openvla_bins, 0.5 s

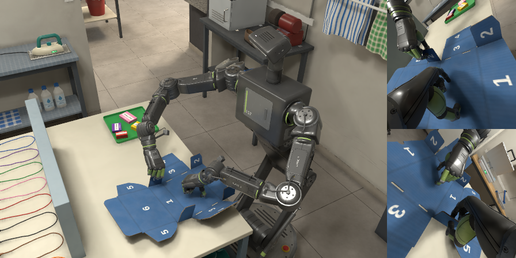R -169 216 1596, -19 86 48, 60 48 -64, 0, tips 18 36 106, 20 50 107, 6 47 65, -10 42 56, -22 42 51. L 1 282 1583, 0 80 60, 88 28 -38, 40, tips 16 -9 116, 15 -85 118, 6 -44 74, -10 -40 66, -22 -39 60. Base. Camera 1180, 0 -80 -60

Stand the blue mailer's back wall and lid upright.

159 119 146 111 128 158 0 128 128 127 128 128 128 128 128 128 128 129 127 128 128 128 128 128 128 128 128 128 66 128 128 128 128 127 128 128 128 128 128 128 128 128 128 128 128 128 128
